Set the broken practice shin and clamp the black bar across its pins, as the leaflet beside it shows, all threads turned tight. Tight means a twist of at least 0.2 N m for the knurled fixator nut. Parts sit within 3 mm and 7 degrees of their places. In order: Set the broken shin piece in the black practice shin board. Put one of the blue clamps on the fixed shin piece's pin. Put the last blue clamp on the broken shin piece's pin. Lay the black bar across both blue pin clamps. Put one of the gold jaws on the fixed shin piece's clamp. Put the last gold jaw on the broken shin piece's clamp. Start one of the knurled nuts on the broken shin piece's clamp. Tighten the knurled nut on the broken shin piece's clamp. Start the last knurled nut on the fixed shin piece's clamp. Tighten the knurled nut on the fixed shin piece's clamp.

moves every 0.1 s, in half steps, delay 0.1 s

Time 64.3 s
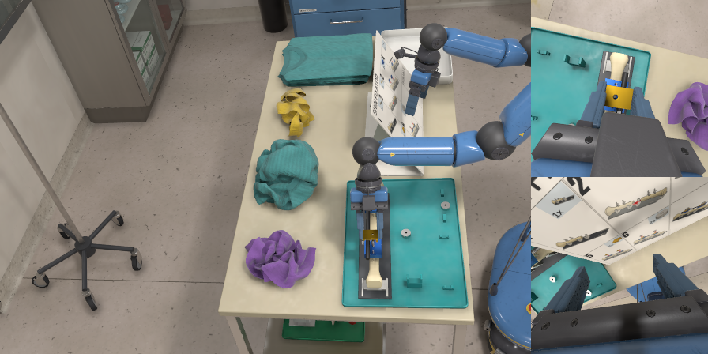C546 R561824620478597494548516586094e647796631 L512839512493584447401500512038e596790538

L500520503
L498528501
L500528500503502500500
L500526500
L500524500
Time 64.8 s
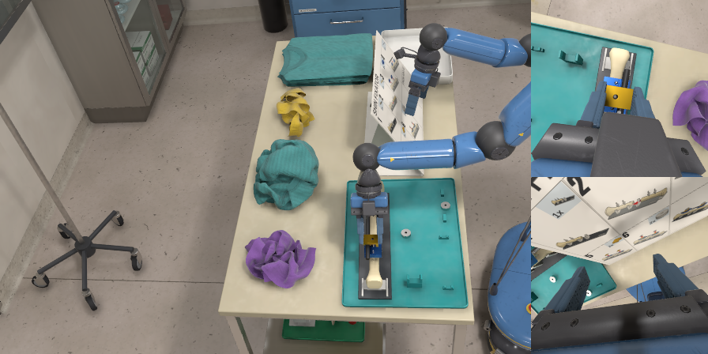C546 R560824620478597494548516586094e647796631 L512846512493585447401500513038e596790538

L500516500
L501510502
L501506502
hold
L502502499500500500500
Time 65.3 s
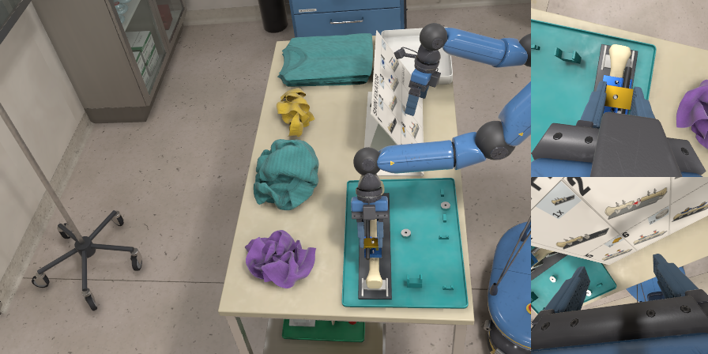C546 R561824620478597494548516586094e647796631 L512849512493585447401500513038e595790538

hold
L502502499500500500513
hold
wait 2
L500500500
hold
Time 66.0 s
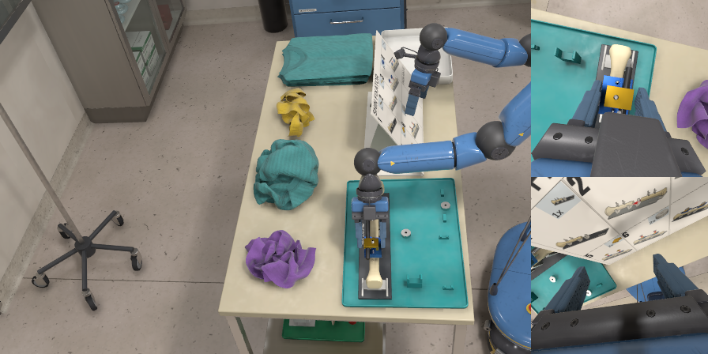C546 R560824620478597494548516586094e647796631 L512849512493585447401500513051e596790538

L501496502
L501490502
L504484505502498499500
L514476512509496498500
L526472523516492498500
